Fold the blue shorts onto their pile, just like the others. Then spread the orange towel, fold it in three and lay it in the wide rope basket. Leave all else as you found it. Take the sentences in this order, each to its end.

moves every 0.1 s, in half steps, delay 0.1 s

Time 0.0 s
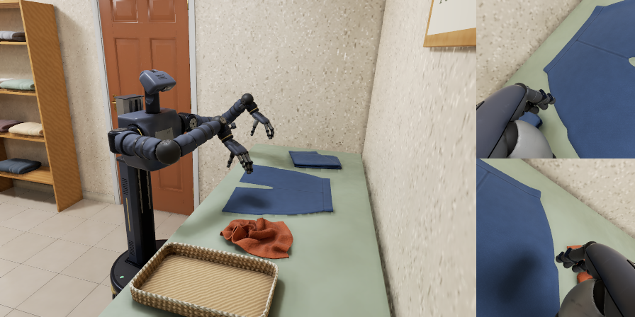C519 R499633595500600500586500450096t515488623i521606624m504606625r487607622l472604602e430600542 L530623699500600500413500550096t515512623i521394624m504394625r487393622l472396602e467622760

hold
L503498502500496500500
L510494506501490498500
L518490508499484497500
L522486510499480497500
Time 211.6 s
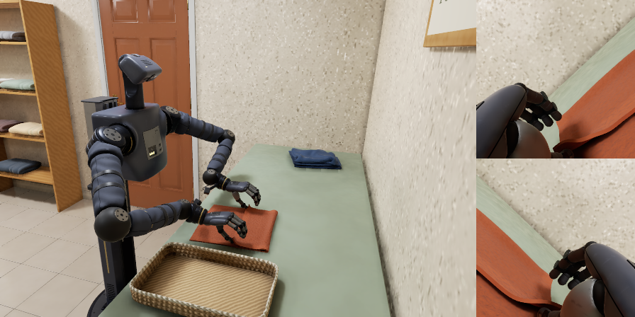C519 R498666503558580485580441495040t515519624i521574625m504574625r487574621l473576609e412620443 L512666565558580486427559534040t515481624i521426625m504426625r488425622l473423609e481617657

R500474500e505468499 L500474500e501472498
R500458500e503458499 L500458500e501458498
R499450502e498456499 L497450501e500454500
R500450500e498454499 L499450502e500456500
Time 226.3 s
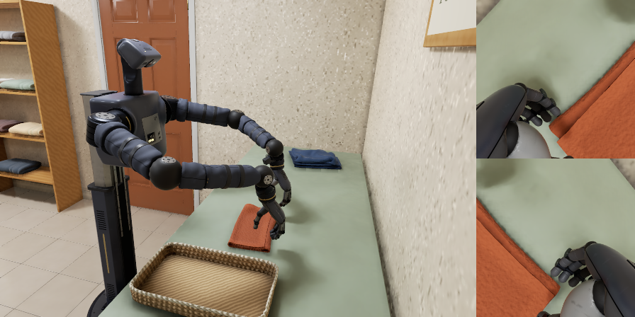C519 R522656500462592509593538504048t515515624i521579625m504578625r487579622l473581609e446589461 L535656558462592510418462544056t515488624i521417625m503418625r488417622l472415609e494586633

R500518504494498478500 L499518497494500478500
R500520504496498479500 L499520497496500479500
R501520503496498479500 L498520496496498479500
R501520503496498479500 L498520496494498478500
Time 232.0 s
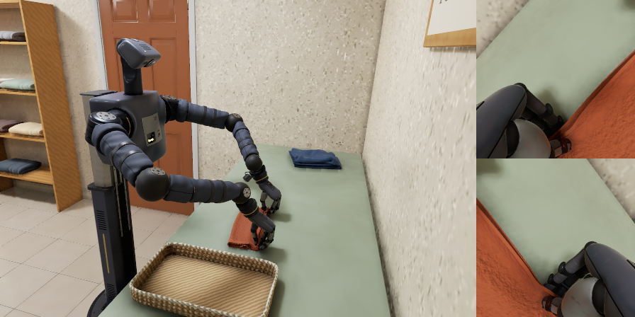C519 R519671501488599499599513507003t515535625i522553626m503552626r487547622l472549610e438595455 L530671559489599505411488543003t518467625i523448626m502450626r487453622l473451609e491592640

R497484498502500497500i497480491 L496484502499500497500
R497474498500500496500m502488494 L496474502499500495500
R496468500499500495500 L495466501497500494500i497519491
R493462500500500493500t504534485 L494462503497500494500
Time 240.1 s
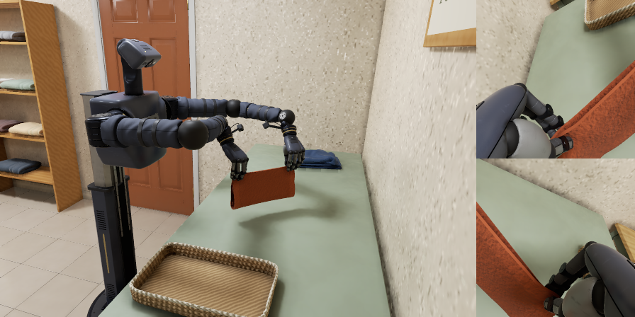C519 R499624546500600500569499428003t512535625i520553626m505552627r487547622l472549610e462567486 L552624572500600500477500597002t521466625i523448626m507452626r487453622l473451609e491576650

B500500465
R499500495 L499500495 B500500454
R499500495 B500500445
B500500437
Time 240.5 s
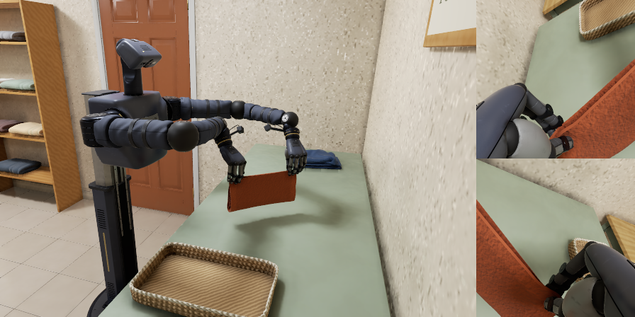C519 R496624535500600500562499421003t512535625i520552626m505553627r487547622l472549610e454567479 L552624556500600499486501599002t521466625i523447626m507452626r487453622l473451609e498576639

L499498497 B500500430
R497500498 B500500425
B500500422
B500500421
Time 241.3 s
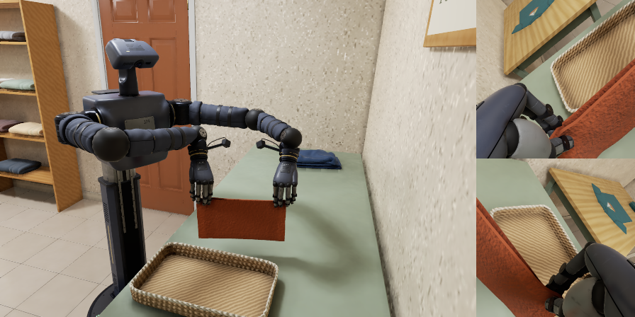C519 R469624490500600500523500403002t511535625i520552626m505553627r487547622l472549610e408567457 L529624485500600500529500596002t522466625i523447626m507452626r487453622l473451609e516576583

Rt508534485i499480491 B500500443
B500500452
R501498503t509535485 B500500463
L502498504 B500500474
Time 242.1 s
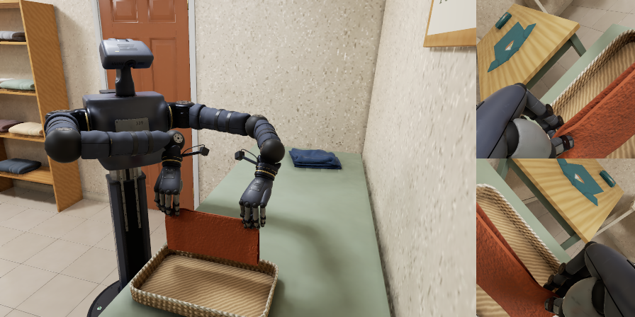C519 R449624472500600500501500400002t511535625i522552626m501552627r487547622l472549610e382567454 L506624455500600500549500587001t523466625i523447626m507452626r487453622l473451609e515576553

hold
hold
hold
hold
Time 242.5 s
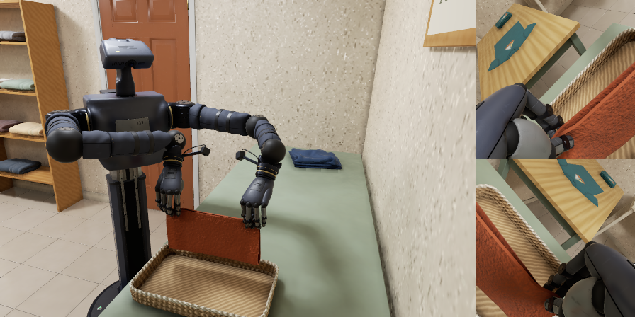C519 R449624473500600500501500400002t511535625i522552626m501552627r487547622l472549610e382567455 L506624455500600500549500587001t522466625i523447626m507452626r487453622l473451609e515576553

hold
hold
hold
hold
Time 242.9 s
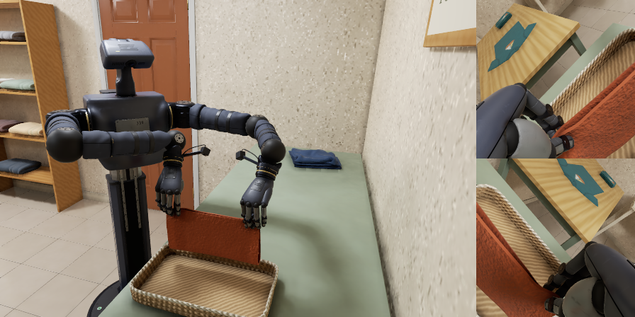C519 R449624473500600500501500400002t511535625i522552626m501552627r487547622l472549610e382567455 L506624455500600500549500587001t522466625i523447626m507452626r487453622l473451609e515576554

hold
hold
hold
hold
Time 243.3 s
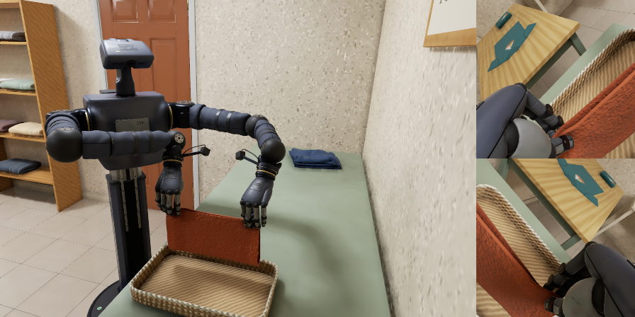C519 R449624473500600500501500400002t511535625i522552626m501552627r487547622l472549610e382567455 L506624455500600500549500587001t522466625i523447626m507452626r487453622l473451609e515576553

hold
hold
hold
hold
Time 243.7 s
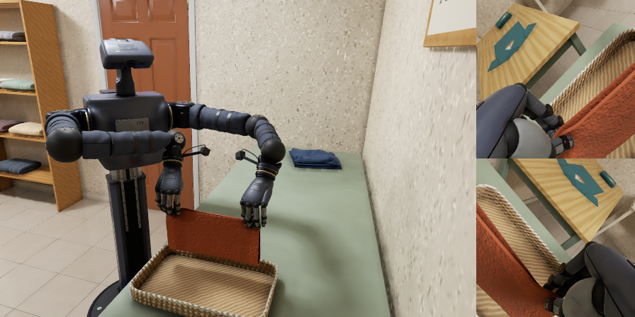C519 R449624473500600500501500400002t511535625i522552626m501552627r487547622l472549610e382567455 L506624455500600500549500587001t522466625i523447626m507452626r487453622l473451609e515576553

hold
hold
hold
R500502500 L500502500
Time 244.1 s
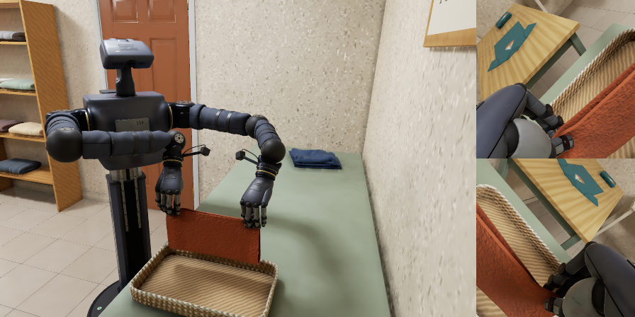C519 R449624473500600500501500400002t511535625i522552626m501552627r487547622l472549610e382567455 L506624455500600500549500587001t522466625i523447626m507452626r487453622l473451609e515576553

R500514500e500514500 L500514500e500514500
R499532502e500532500 L500532500e500532500
R500544500e500546500 L500544500e500546500
R500548500e500548500 L500548500e500548500
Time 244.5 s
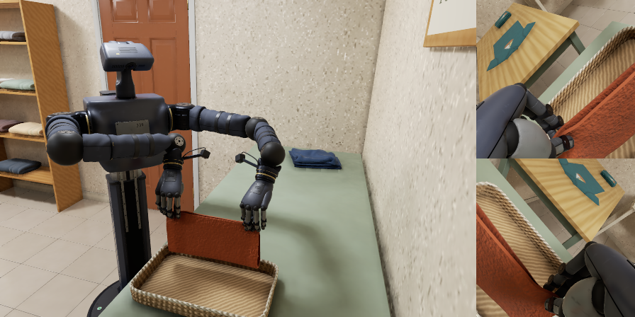C519 R449628473500600500501500400002t511535625i522552626m501552627r487547622l472549610e382570455 L506628455500600500549500587001t522466625i523447626m507452626r487453622l473451609e515579553

R500546500e500546500 L500546500e500546500
R497536501e500538500 L500536500e500538500
R497518501e498522499 L500518500e500520500
Le500504500
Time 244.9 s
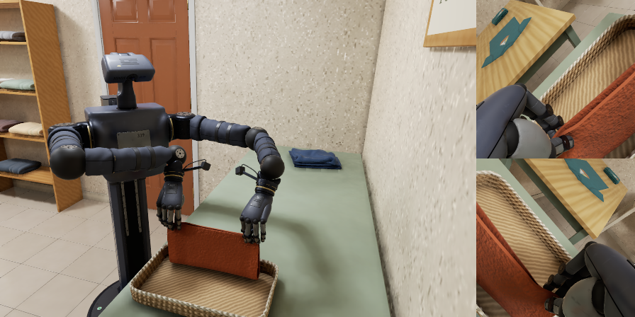C519 R450638473500600500501500400002t511535625i522552626m501552627r487547622l472549610e382580455 L506637455500600500549500587001t522466625i523447626m507452626r487453622l473451609e515589553

hold
L499500502
hold
hold
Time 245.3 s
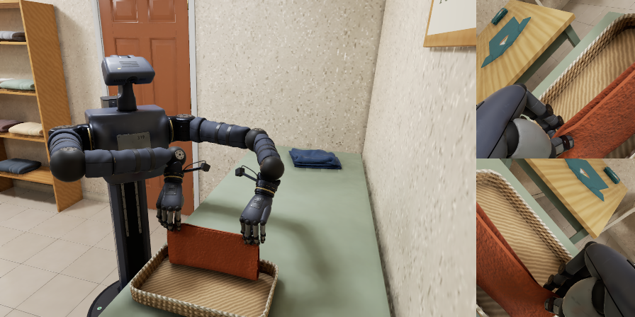C519 R449638473500600500501500400002t511535625i522552626m501552627r487547622l472549610e382581455 L506638455500600500549500587001t522466625i523447626m507452626r487453622l473451609e515589554

R500500500
hold
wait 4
R501502498e500494500 L501500498
R502502497e502486501 L505502496
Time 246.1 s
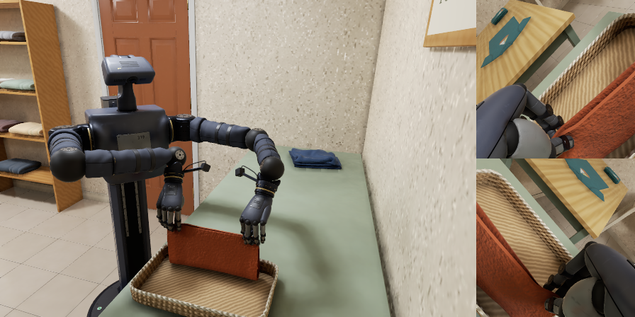C519 R449638473500600500501500400002t511535625i522552626m501552627r487547622l472549610e382581455 L506638455500600500549500587001t522466625i523447626m507452626r487453622l473451609e515589554

R503504495e502482504 L506504494e495508493
R504506493e502484504 L506506494e496510495
R505508491e502492504 L504508493
R503508490 L503506490499500497500
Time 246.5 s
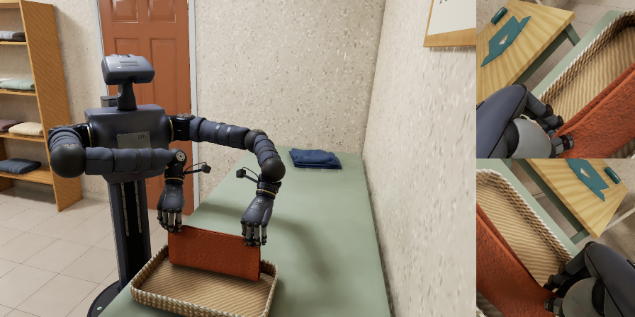C519 R450639472500600500501500400002t511535625i522552626m501552627r487547622l472549610e383578455 L507639454500600500549500587001t522466625i523447626m507452626r487453622l473451609e515590552

R501510491 L501510491
R501510491 L502510489
R499516490 L500516488
R498520487497500501500 L498520487497500501500
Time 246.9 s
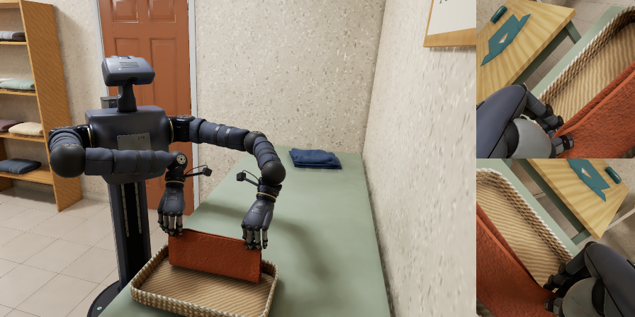C519 R451641470500600500501500400002t511535625i522552626m501552627r487547622l472549610e382578455 L508641452501600500549500587001t522466625i523447626m507452626r487453622l473451609e514591550

R495524485 L496524486496500500500
R493526484497500501500 L495526485497500498500
R491528483496500500500 L494528483497500498500
R492530482 L492530482496500500500
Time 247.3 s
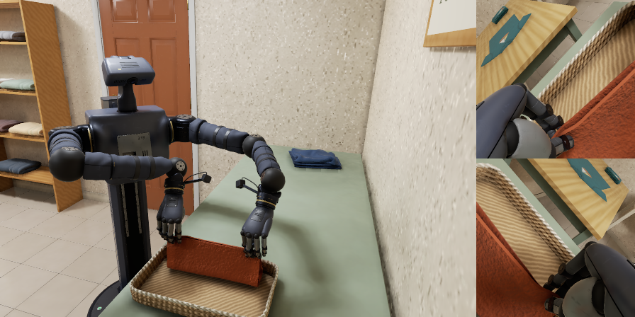C519 R450646466500600498501498400002t511535625i522552626m501552627r487547622l472549610e381581454 L507646449501600498549501587001t522466625i523447626m507452626r487453622l473451609e512594548

R491532479496500500500 L490530478494500499500e489512482
R491532476 L492532474
R490532473496500500500 L492534474495500497500
R490534473 L490534473
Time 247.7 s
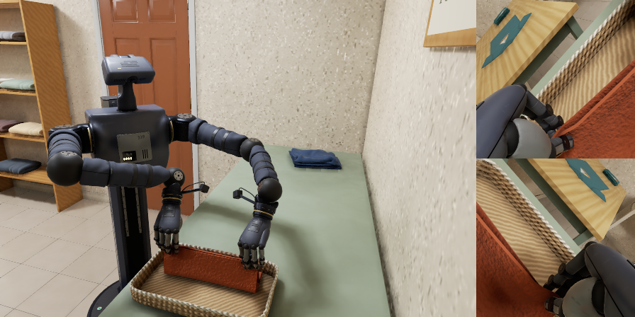C519 R449653462500600495501495400002t511535625i522552626m501552627r487547622l472549610e380584453 L506653444502600495549504587001t522466625i523447626m507452626r487453622l473451609e510597544

R492530474e485526494 L492530474497500498500
R492526477498500499500 L492526477497500498500
R494516487 L495516485497500498500
R498504496
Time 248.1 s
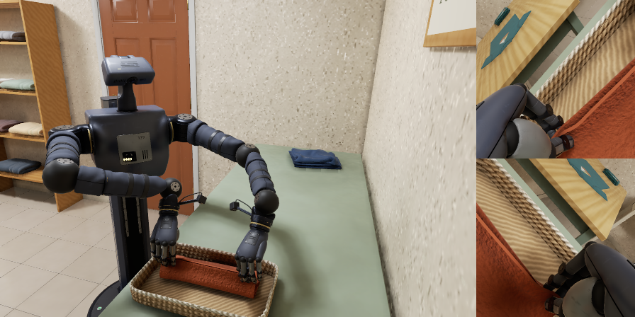C519 R447659456500600494501494400002t511535625i522552626m501552627r487547622l472549610e377589452 L504659439504600492549505587001t523466625i523447626m507452626r487453622l473451609e506602540

hold
L501500503
hold
hold
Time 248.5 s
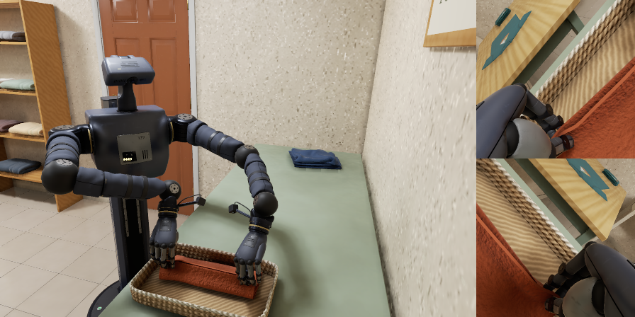C519 R447660456500600493501493400002t511535625i522552626m501552627r487547622l472549610e377589452 L504660438504600491549506587001t523466625i523447626m507452626r487453622l473451609e506602539

R497500501
hold
hold
hold
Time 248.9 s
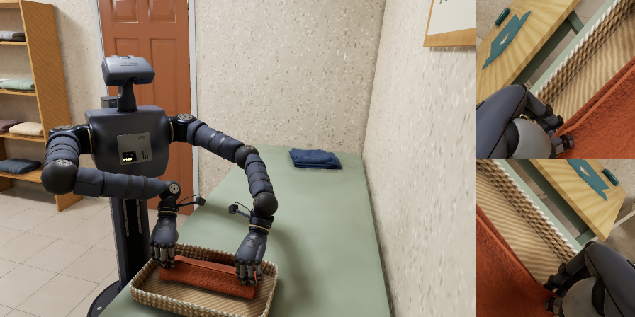C519 R447660456500600493501493400002t511535625i522552626m501552627r487547622l472549610e377589452 L503660438504600491549506587001t523466625i523447626m507452626r487453622l473451609e506602539

R498504496 L499504495
R496508491497500501500 L496508491
R494512487 L495512488498500499500
R495514485 L496512486
R495516485 L496514484498500496500
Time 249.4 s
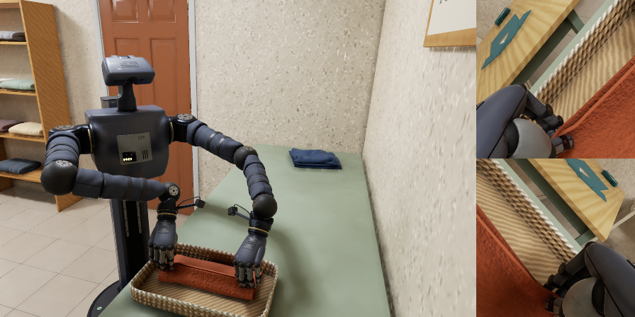C519 R446662454500600492501492400002t511535625i522552626m501552627r487547622l472549610e376590452 L503662437504599491549506587001t523466625i523447626m507452626r487453622l473451609e504603538

R494516483498500499500 L494516483
R492516482 L493518484
R493516484 L495516485498502499500
R494514487 L496516486
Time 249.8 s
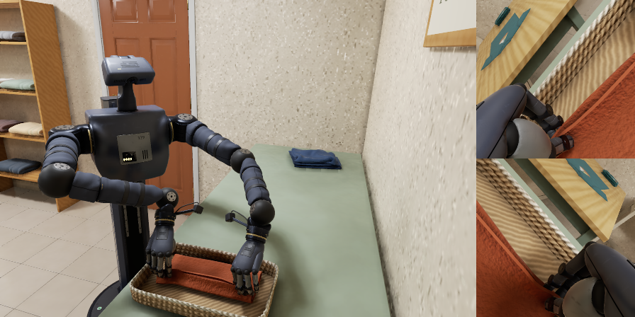C519 R445665450500600491501491400002t511535625i522552626m501553627r487547622l472549610e374591451 L502665433506599490549506587001t523466625i523447626m507452626r487453622l473451609e501605534

R495514488 L498518487499500497500
R497514489m504486493 L500516488
R498514492 L502512492
L502508497
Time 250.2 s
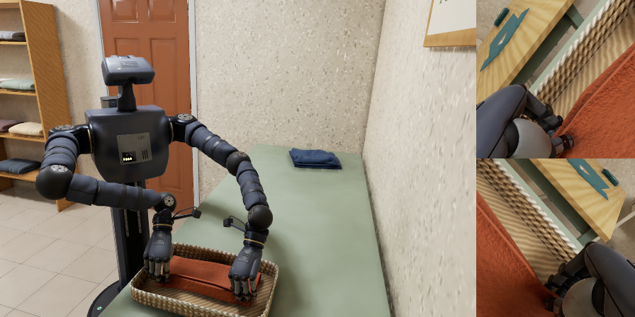C519 R444667448500600491501491400002t511535625i522552626m502553628r487547622l472549610e373593451 L501667430507599489550506587001t523466625i523447627m507452626r487453622l473451609e497606531

hold
hold
R499502497t506534485 L501502498t497467485l500499500
R498496496t505522492i498490496m499495496r500508501l499506501 L502496497t495478491i498510496m498501497r499492501l498493502
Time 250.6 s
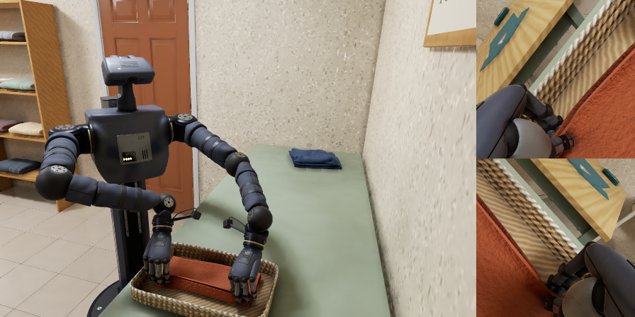C519 R444668447500600491501491400002t512535625i522552626m505553628r487547622l472549610e373593450 L500668430507599489550506587001t523466625i523447627m507452626r487453622l473451609e497607530

R499496495t503500498i499512501m498514500r499519501l497519502 L502496497t493500498i499491500m498484501r498476503l497483502
R499498495t503482500i500524500m499520499r499525500l499526501 L502496497t492517500i499482499m499472500r500472500l500472500
R499496495t503478500i499524498m500521498r500523499l501524499 L500496496t493522500i499479499m499477499r500481499
R499494497t502477500i499517498m500514498r501513499 Lt495522500i499483498m499487498r502493498
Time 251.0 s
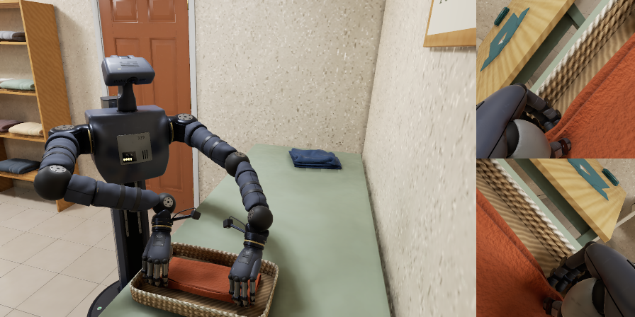C519 R443667446500600491501491400024t514529624i522567627m504568627r486568623l470570611e372593450 L501667429507599489550506587024t517472624i522435626m505432627r486430624l471430611e496606530

R499496497t501484499i499506499r501507499l502507498 L498496496t499508500i499490499m499493499r501494499l501494499
R499496497t501490499 L498494496t500501500i500497500m500497500
R499496497
R499496497t500498499 L498496496t501498500
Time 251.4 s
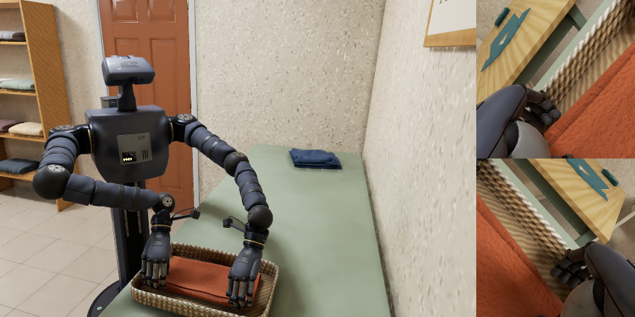C519 R443666445500600491501491400054t516509624i521578625m504578625r487578621l472580609e371592450 L501666428507599489550506587049t514486624i521422625m504422625r488422622l472420609e496606529

R499496497t499505501 L498496496
R499494497t499507501 L498494496
R499496497t499507501 L499496497
R499494497e500490500 L499496497
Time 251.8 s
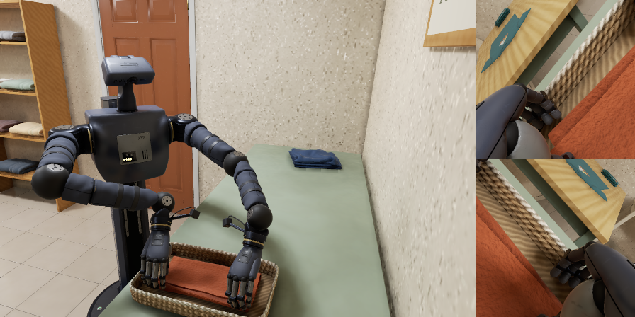C519 R443665445500600491501491400050t515513624i521578625m504578625r487578621l473580609e371592450 L500665427507599489550506587047t515484624i521422626m504422625r488421622l472420609e495605528

R499490497e498488499 L499490497
R498482499e497484498 L500482500
R498476499 L499476502
R501470498 L500472500
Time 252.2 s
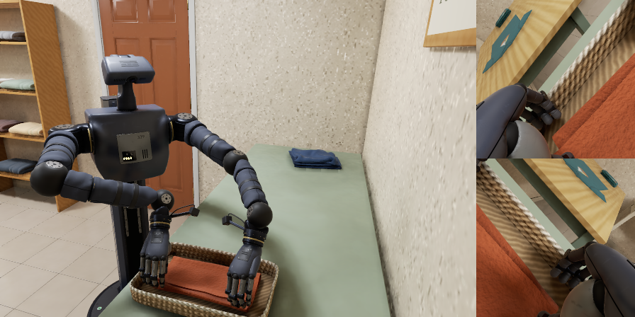C519 R443663444500600491501491400047t515516624i521578625m504578625r487578621l473580609e371589449 L500662427507599489550506587047t515484624i521422626m504422625r488421622l472420609e495604528

R500468500 L500468500
R500466500 L500464500
R500464500 L500464500e510474503
R500466500 L498464499
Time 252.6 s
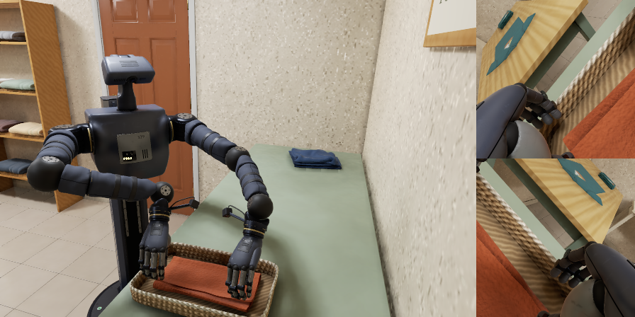C519 R443656444500600491501491400047t515516624i521578625m504578625r487578621l473580609e370586449 L500656427507599489550506587047t515484624i521422626m504422625r488421622l472420609e497601529

R498468499 L501466498
R500470500 L500470500
R500474500 L500474500
R500478500 L500480500
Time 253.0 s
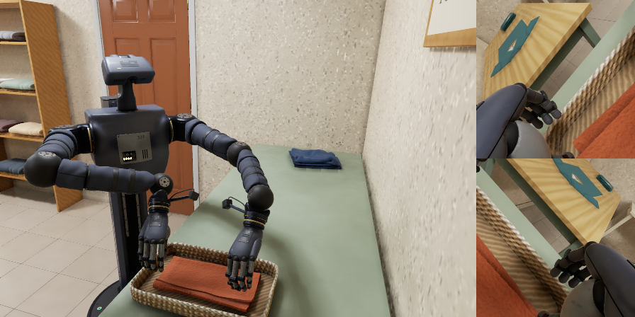C519 R443649444500600491501491400047t515516624i521578625m504578625r487578621l473580609e368582449 L500649427507599489550506587047t515484624i521422626m504422625r488421622l472420609e498596529

L500488500
hold
R498500499
hold
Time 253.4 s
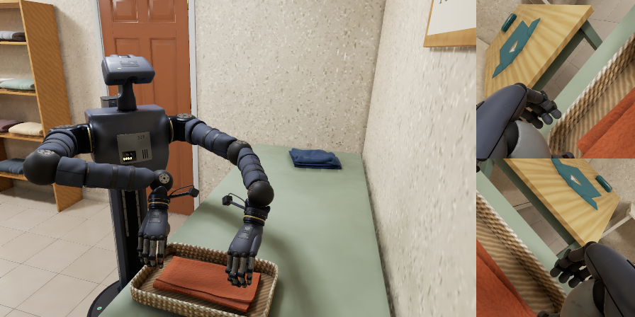C519 R443647444500600491501491400047t515516624i521578625m504578625r487578621l473580609e368581449 L500647427507599489550506587047t515484624i521422626m504422625r488421622l472420609e499595529

R500498500t500496500i500504500m500505500r500505500l500504500e502490501 L499498502t500504500i500496500m500496500r500496500l500496500
R497488501500498500500t500487500i500513500m500513500r500513500l500509500 L503488515500498500500t500512500i500488500m500488500r500488500l500488499
R492476502500496500500t500479500i500520500m500519500r501516500l500515497 L506476529500496500500t500520500i500480500m500481500r500482500l500482496
R487470502500494500500t500477499i500520500m500522500r500523500l500517494 L512470539499494502500t500522499i500476498m500477500r500477500l500481493
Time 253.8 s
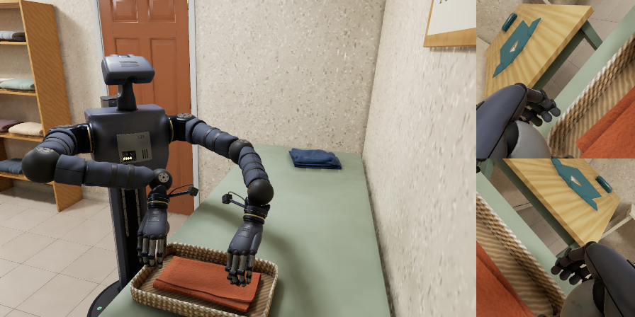C519 R442645444500600491502491400063t515508625i521586626m504586626r487586622l472587609e368579449 L501645429507599489549506587061t515491625i521415626m504415625r487414622l472412609e500594530

R485470503502494501500m500517500r500517500 L512470544498494503500t500517498m500482500r500485499l500487494
R483470502502494501500t500492499i500506499l500507497 L513470549498494503500t500510498r500491499
R483472502500492500500i500504499r500504500 L515472555501492503500i500498500r500496499
R481474501500492500500 L516474560501492503500
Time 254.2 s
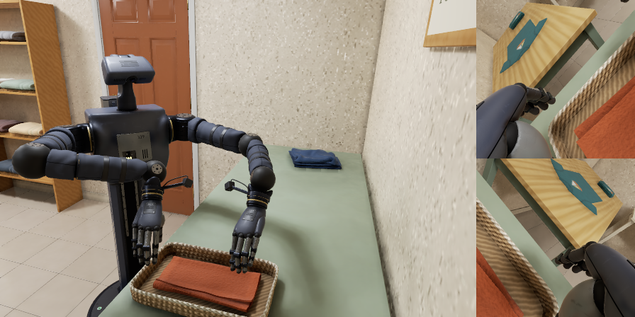C519 R439639444500600492507492401096t515489623i521602625m504606626r487606622l472602603e363576448 L503639438506599488545508589096t515511623i521394624m504394626r487395622l472395602e509591542

R481474501500492500500l500502499 L517476563500492504500r500499500
R480476502502490501500 L519476567500490504500e532484572
R477480503502490501500 L520478569500490504500e529480577
R477480500502490501500 L519480571500490504500
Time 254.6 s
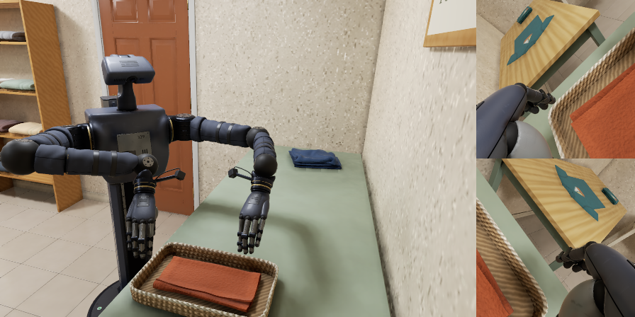C519 R435634445501600493514493401096t515488623i521606624m504606626r487607622l472604602e357573447 L507634452505599488538509592096t515512623i521394624m504394626r487393621l472395602e516588556

R478480501500490500500 L518482573500490504500
R477484503500490500500 L518484573500490504500
R477486503502490501500 L521486572500490504500
R478488501502490501500 L519488571500490504500
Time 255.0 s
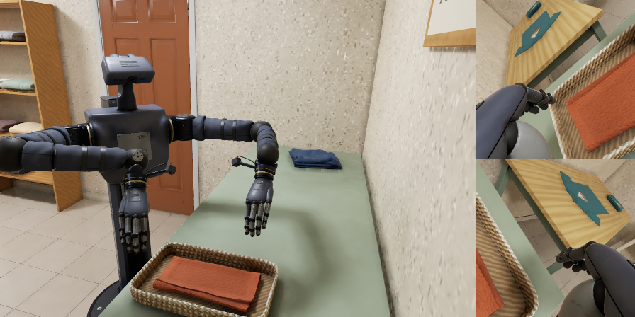C519 R430630445501600493521493403096t515488623i521606624m504606626r487607622l472604602e350571446 L511630468502599487531511595096t515512623i521394624m504394626r487393621l472395602e521586573

R478490501501490498500e467490502 L520490569500492504500
R478494501501490498500 L519494567500492504500
R478496501502490501500 L517496563500492504500
R481498501502492501500 L516498560501492503500
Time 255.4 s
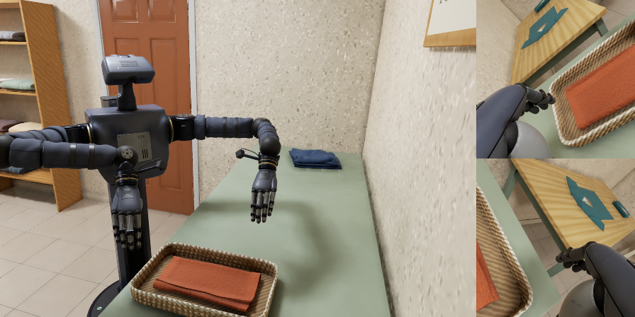C519 R426628445502600494528494404096t515488623i521606624m504606626r487607622l472604602e342569446 L515628482500599487524513596096t515512623i521394624m504394626r487393621l472395602e522586589

R483498502502492501500 L515498557501492503500
R484500500500494500500 L514500552501492503500
R484500500500494500500 L512500546500494504500
R486500501500494500500 L511500541501494503500
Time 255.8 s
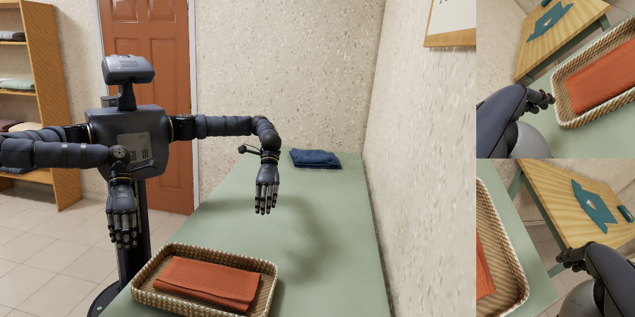C519 R422628445502600495533494406096t515488623i521606624m504606626r487607622l472604602e337570446 L518628494499599486518514597096t515512623i521394624m504394626r487393621l472395602e520586602

R490500501500494500500 L509500533501496503500
R495500501 L505500519
L501500505500498500500
L500500500
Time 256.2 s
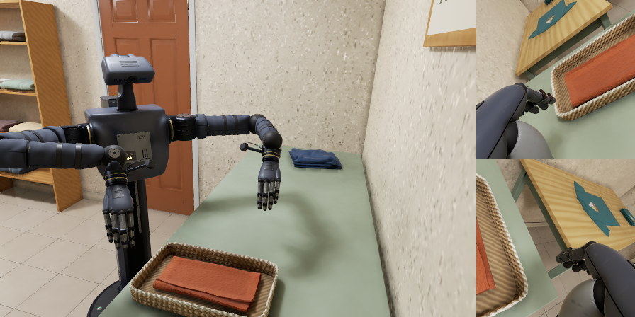C519 R420628446502600495537494407096t515488623i521606624m504606626r487607622l472604602e333570447 L519628500498599486515514598096t515512623i521394624m504394626r487393621l472395602e519586608

L500500500500500500500
hold
hold
hold
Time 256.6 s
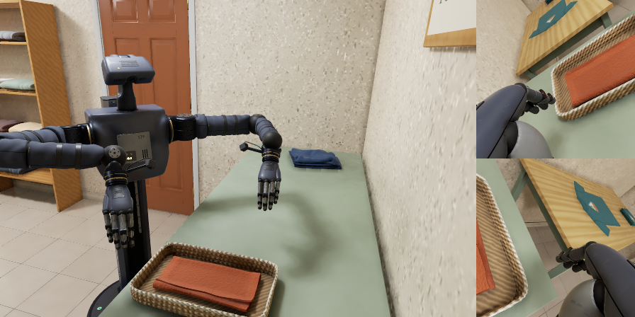C519 R420628446502600495536494407096t515488623i521606624m504606626r487607622l472604602e333570447 L519628500498599486515514598096t515512623i521394624m504394626r487393621l472395602e518586609

hold
hold
hold
hold
